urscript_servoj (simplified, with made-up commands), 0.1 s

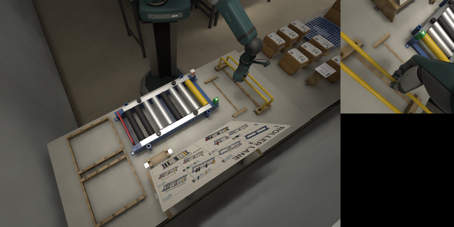R joints -43 66 55 58 102, 530 479 118, -31 52 -80, 41 -69 -60, 7, tips 15 34 124, 21 56 127, 5 57 125. Torso joints 742. Base. Camera 1121 65 902, -44 -1 -90, 3 100 -3
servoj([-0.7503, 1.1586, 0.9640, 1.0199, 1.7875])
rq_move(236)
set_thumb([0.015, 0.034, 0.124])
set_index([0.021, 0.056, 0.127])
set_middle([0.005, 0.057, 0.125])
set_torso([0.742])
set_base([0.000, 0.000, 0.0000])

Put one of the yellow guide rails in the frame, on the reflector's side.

servoj([-0.7363, 1.0830, 1.0275, 1.0316, 1.7776])
rq_move(255)
set_thumb([0.015, 0.047, 0.120])
set_index([0.021, 0.048, 0.124])
set_middle([0.004, 0.052, 0.123])
set_base([0.000, 0.000, 0.0002])
